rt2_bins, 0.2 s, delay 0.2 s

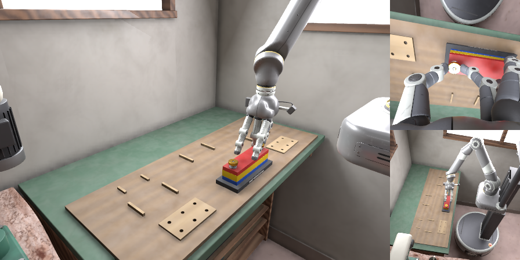R 455 -30 103, 0 0 -100, -20 98 0, 22, tips 0 -26 175, 30 113 166, 0 20 178, -30 114 165. Base. Camera -1 708 516, 67 -62 -40, -68 -73 0

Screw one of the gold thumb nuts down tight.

0 128 128 127 128 128 46 242 128 128 128 128 124 131 128 128 128 128 124 131 128 128 128
